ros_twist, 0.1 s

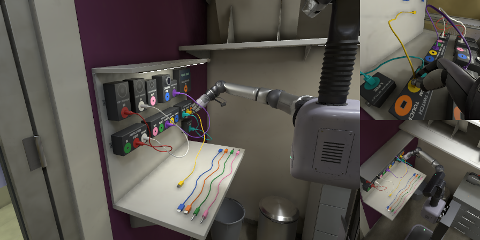R 604 -399 223, 74 -12 -66, 11 99 -7, 0, tips 13 30 104, 16 44 105, 5 38 55, -8 35 48. Base. Camera 163 663 534, 42 -86 -30, -90 -43 -4

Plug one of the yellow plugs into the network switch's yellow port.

twist: {linear: {x: 0.000, y: 0.000, z: 0.000}, angular: {x: 0.00, y: 0.00, z: 0.00}}
gripper: {position: 0.010}
thumb: {thumb_x: 0.006, thumb_y: -0.023, thumb_z: -0.001}
index: {index_x: 0.009, index_y: 0.029, index_z: -0.001}
middle: {middle_x: 0.000, middle_y: 0.000, middle_z: 0.000}
ring: {ring_x: 0.000, ring_y: 0.000, ring_z: 0.000}
cmd_vel: {linear: {x: 0.000, y: 0.000}, angular: {z: 0.00}}
